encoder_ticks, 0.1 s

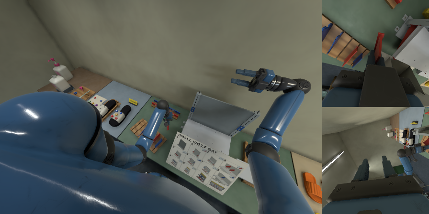R joints 8 52 72 94 -101 -143, 651 -75 611, -7 100 -5, -5 -5 -100, 40. L joints 2 9 102 10 -105 22, 503 194 176, 9 -16 -98, 35 -92 18, 7. Torso joints 807. Base. Camera 97 36 926, 54 29 -79, 48 -88 0
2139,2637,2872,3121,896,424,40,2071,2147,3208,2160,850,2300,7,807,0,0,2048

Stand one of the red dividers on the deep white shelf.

2139,2636,2873,3121,896,424,40,2033,2155,3202,2134,846,2226,0,807,0,0,2048
